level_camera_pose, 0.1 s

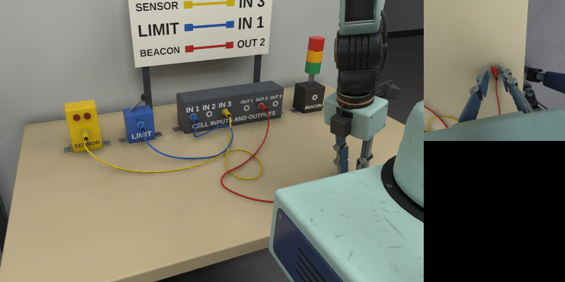R 297 420 629, 20 97 15, 59 0 -81, 32. Base. Camera 1250, 0 48 88, 100 0 0
R574605407520597515559500419032 B500500500

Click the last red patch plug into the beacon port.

R574607407520597516559501419032
